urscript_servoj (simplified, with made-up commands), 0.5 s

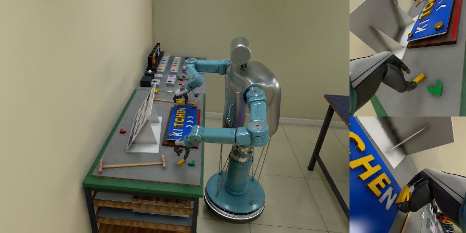R joints 91 37 -89 132 47 -115 88, 432 -190 938, -5 -35 -94, 99 -15 0, 36, tips 15 11 124, 15 78 125, 6 44 64. L joints 85 78 -88 103 103 -45 -32, 482 346 887, 0 0 -100, -66 76 0, 17, tips 15 -24 124, 16 -69 125, 6 -44 74. Torso joints 266. Base. Camera 649 1515 1820, -9 -86 -50, -100 9 2
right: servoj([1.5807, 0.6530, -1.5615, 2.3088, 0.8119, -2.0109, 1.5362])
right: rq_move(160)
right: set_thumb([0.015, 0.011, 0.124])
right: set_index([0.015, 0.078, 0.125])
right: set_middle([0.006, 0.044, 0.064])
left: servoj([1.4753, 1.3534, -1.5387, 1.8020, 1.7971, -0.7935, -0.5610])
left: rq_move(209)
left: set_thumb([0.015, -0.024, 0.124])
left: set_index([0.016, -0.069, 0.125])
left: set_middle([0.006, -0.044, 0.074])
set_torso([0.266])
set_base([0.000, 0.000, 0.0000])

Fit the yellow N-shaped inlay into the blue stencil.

right: servoj([1.6624, 0.5438, -1.7382, 2.2471, 0.8701, -1.9674, 1.7456])
right: rq_move(200)
right: set_thumb([0.017, 0.028, 0.122])
right: set_index([0.016, 0.062, 0.122])
right: set_middle([0.006, 0.045, 0.063])
left: servoj([1.4755, 1.3521, -1.5390, 1.8019, 1.7959, -0.7934, -0.5594])
left: set_middle([0.006, -0.044, 0.075])
set_base([0.000, 0.000, 0.0001])
